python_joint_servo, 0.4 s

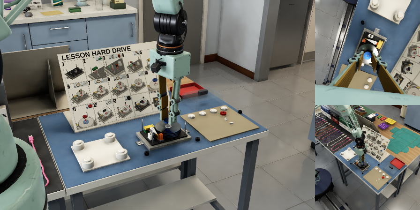R joints -12 55 107 0 19 20, 762 158 82, 0 0 -100, 15 99 0, 33. Torso joints 288. Base. Camera -110 -517 665, 69 57 -44, 64 -77 0
arm.servo_j([-0.212, 0.951, 1.860, 0.005, 0.333, 0.354])
arm.gripper.move(0.033)
torso.move(0.288)
base.move(0.000, 0.000, 0.000)

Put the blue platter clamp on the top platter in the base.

arm.servo_j([-0.212, 0.958, 1.859, 0.004, 0.327, 0.353])
arm.gripper.move(0.020)
